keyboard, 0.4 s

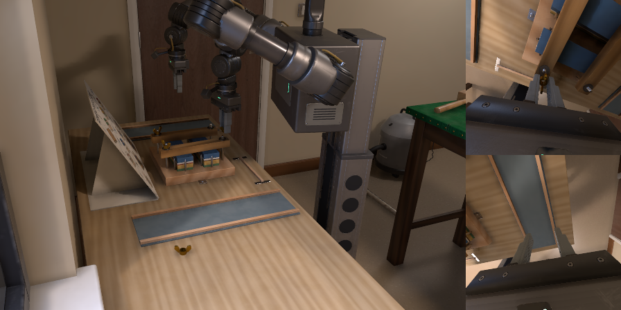R -212 498 1713, 0 100 -1, -34 1 94, 44. L -14 520 1331, 0 100 0, -53 0 85, 16. Base. Camera 661, 1 42 91, 100 -2 0

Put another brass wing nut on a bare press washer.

L> a6 f5 s4 x15
